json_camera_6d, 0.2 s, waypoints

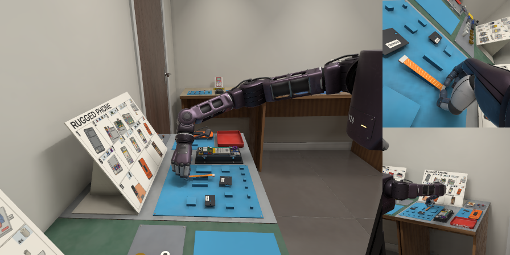R -14 170 755, 4 94 33, -16 33 -93, 3, tips 15 26 91, 16 47 91, 5 36 61, -8 34 54, -18 33 49. Base. Camera 411, -4 -95 -32
{"arm": {"position": [-0.014, 0.170, 0.755], "rotation": [0.986, 0.015, -0.164, -0.160, 0.329, -0.931], "gripper": 0.003, "thumb": [0.015, 0.026, 0.091], "index": [0.016, 0.047, 0.091], "middle": [0.005, 0.036, 0.061], "ring": [-0.008, 0.034, 0.054], "little": [-0.018, 0.033, 0.049]}, "base": [0.000, 0.000, 0.000]}

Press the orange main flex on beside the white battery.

{"arm": {"position": [-0.014, 0.169, 0.755], "rotation": [0.985, 0.019, -0.172, -0.169, 0.320, -0.932], "gripper": 0.001, "thumb": [0.015, 0.030, 0.089], "index": [0.016, 0.043, 0.090], "middle": [0.005, 0.036, 0.058], "ring": [-0.008, 0.034, 0.053], "little": [-0.018, 0.033, 0.048]}, "base": [0.001, 0.000, -0.001]}
